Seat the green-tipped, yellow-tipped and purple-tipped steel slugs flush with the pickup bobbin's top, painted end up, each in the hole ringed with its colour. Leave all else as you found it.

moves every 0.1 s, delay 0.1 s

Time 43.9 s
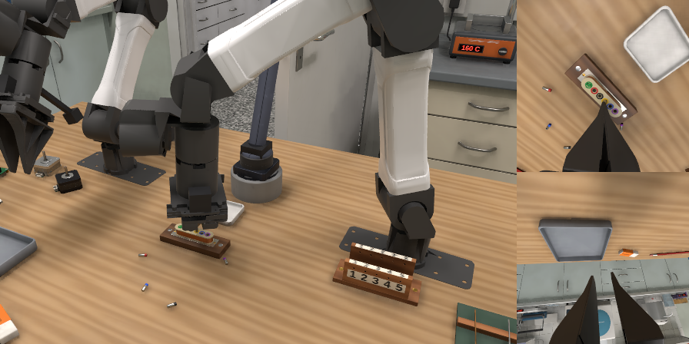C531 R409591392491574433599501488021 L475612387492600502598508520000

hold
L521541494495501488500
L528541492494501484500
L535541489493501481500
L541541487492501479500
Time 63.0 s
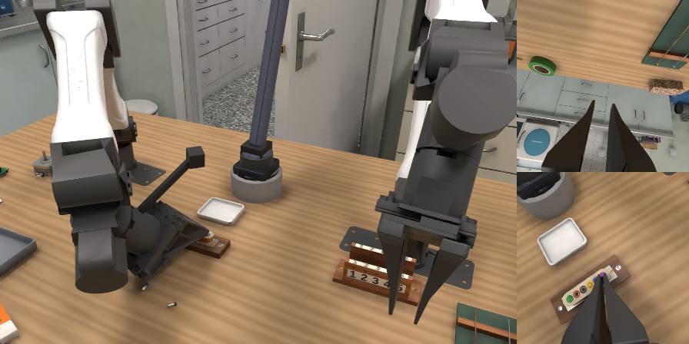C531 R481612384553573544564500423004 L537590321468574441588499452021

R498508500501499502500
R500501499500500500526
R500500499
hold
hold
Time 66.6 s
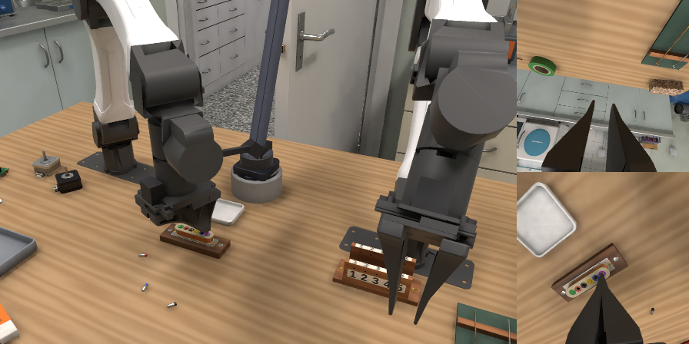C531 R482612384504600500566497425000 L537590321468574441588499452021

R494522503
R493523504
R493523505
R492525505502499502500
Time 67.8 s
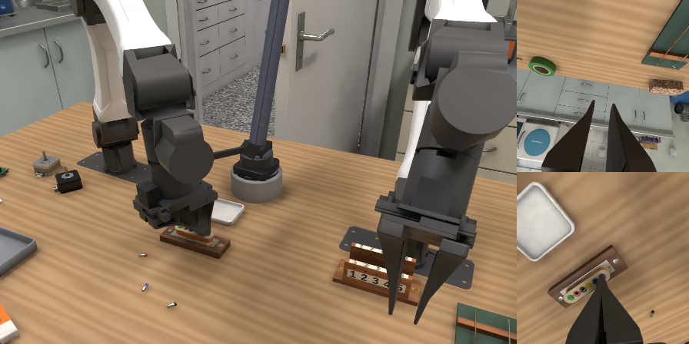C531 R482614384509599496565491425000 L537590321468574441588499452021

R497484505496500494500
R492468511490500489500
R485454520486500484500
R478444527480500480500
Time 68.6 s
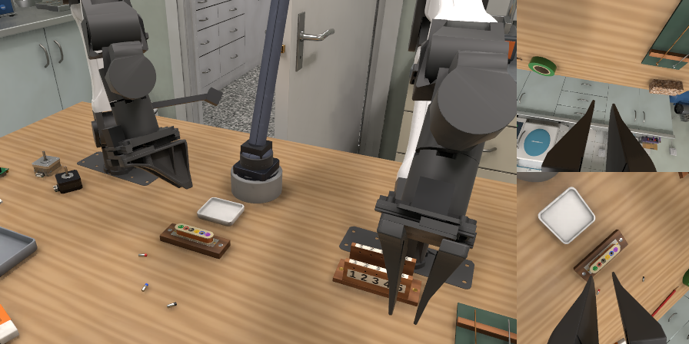C531 R472595395530591471558459429035 L537590321468574441588499452021

R485481526480496486533
R491487517483496489500
R496493511487496492500
R499497505
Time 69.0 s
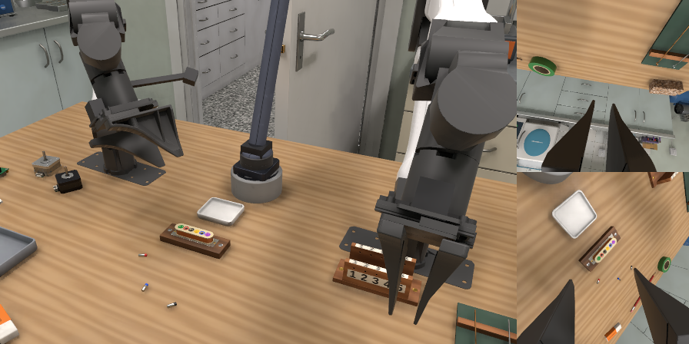C531 R466589403541579455552439440075 L537590321468574441588499452021

hold
R502500500497497497500
R502500499
hold
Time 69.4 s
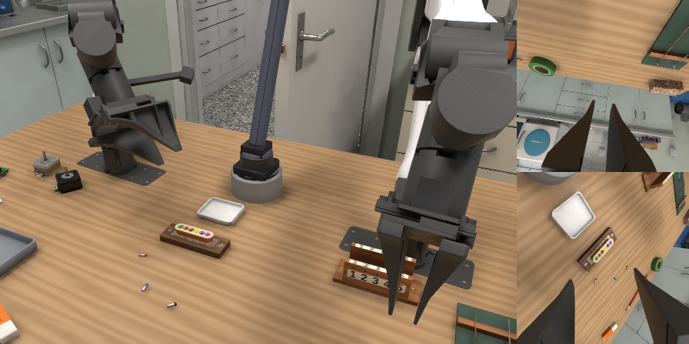C531 R466589404544576452551435443075 L537590321468574441588499452021

hold
hold
hold
hold
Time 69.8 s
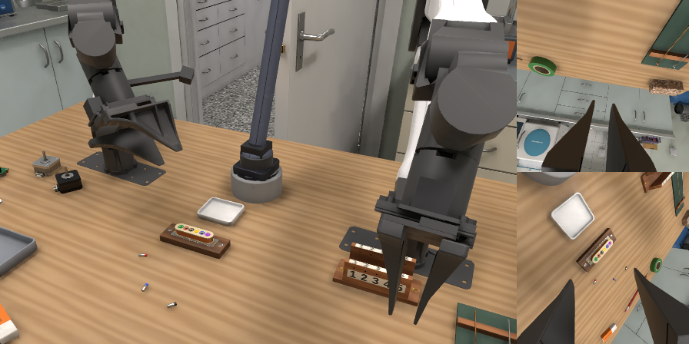C531 R466589404544576452551435444075 L537590321468574441588499452021

hold
hold
hold
hold
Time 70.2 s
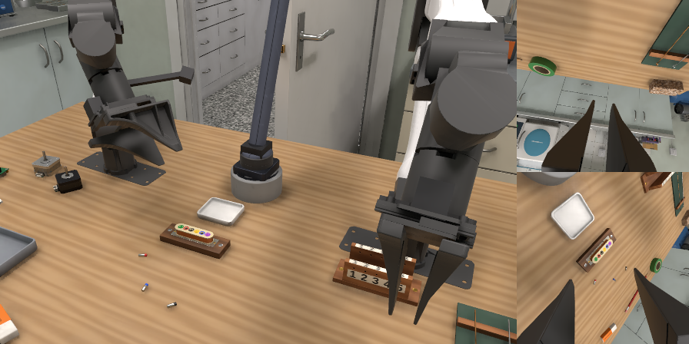C531 R466589404545576452551435444075 L537590321468574441588499452021

done
